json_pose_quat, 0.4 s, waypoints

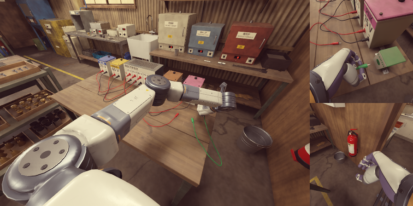R 525 -289 302, 42 28 -86, 55 -84 0, 22, tips 15 29 124, 21 65 126, 4 65 125, -12 66 122, -28 68 109. L 711 117 36, 54 -15 -83, 18 -94 29, 1, tips 17 -34 106, 19 -56 108, 6 -45 63, -10 -42 56, -22 -42 51. Base. Head 39 41. Camera 116 53 548, 59 47 -66, 62 -78 0
{"right": {"position": [0.525, -0.289, 0.302], "rotation": [0.077, -0.925, -0.276, -0.251], "gripper": 0.022, "thumb": [0.015, 0.029, 0.124], "index": [0.021, 0.065, 0.126], "middle": [0.004, 0.065, 0.125], "ring": [-0.012, 0.066, 0.122], "little": [-0.028, 0.068, 0.109]}, "left": {"position": [0.711, 0.117, 0.036], "rotation": [0.117, 0.947, 0.128, 0.270], "gripper": 0.001, "thumb": [0.017, -0.034, 0.106], "index": [0.019, -0.056, 0.108], "middle": [0.006, -0.045, 0.063], "ring": [-0.010, -0.042, 0.056], "little": [-0.022, -0.042, 0.051]}, "base": [0.000, 0.000, 0.000], "head": [0.674, 0.719]}

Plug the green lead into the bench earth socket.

{"right": {"gripper": 0.021, "thumb": [0.015, 0.028, 0.124], "little": [-0.027, 0.068, 0.109]}, "left": {"position": [0.730, 0.121, 0.036], "rotation": [0.117, 0.955, 0.130, 0.238], "gripper": 0.000, "thumb": [0.018, -0.042, 0.102], "index": [0.020, -0.049, 0.104], "middle": [0.006, -0.044, 0.063], "ring": [-0.010, -0.043, 0.056], "little": [-0.021, -0.041, 0.052]}}
